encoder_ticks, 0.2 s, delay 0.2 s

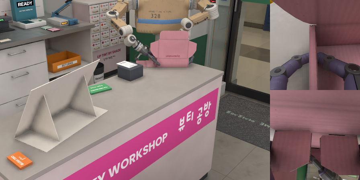R joints 78 28 -92 63 -43 35 -46, 503 -92 28, 3 80 -60, -100 2 -2, 126, tips 0 -79 144, 0 80 143. L joints 90 10 -111 94 -59 -50 -105, 543 106 23, 75 -2 -66, -4 -100 -2, 3, tips 0 9 143, 0 -10 143. Torso joints 484. Base. Camera 2619 -375 775, -91 6 -41, 6 100 0
2939,2372,1004,2761,1562,2446,1519,126,0,-79,144,0,80,143,3075,2163,789,3112,1376,1474,858,3,0,9,143,0,-10,143,484,0,0,2048

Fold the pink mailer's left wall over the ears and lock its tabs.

2940,2367,1002,2754,1562,2449,1519,126,0,-75,146,0,74,146,3051,2144,762,3106,1392,1406,864,0,0,-9,133,0,21,124,484,0,0,2048
